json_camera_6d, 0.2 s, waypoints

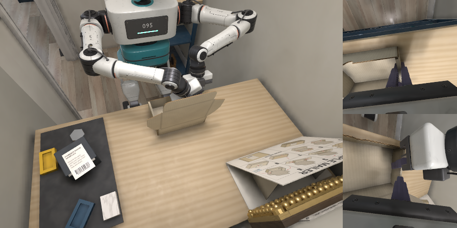R 136 -37 835, 52 34 78, 81 -50 -32, 0. L 128 -47 898, 7 79 61, 94 -25 22, 9. Base. Camera 751, 6 -54 -84
{"right": {"position": [0.136, -0.037, 0.835], "rotation": [-0.279, -0.796, 0.537, 0.805, -0.498, -0.321], "gripper": 0.000}, "left": {"position": [0.128, -0.047, 0.898], "rotation": [-0.329, -0.562, 0.759, 0.942, -0.253, 0.221], "gripper": 0.009}, "base": [0.000, 0.000, 0.000]}

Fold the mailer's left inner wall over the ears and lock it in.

{"right": {"position": [0.133, -0.024, 0.853], "rotation": [-0.280, -0.801, 0.530, 0.817, -0.488, -0.306], "gripper": 0.000}, "left": {"position": [0.128, -0.046, 0.900], "rotation": [-0.329, -0.565, 0.756, 0.942, -0.253, 0.222], "gripper": 0.007}, "base": [0.000, 0.000, 0.001]}
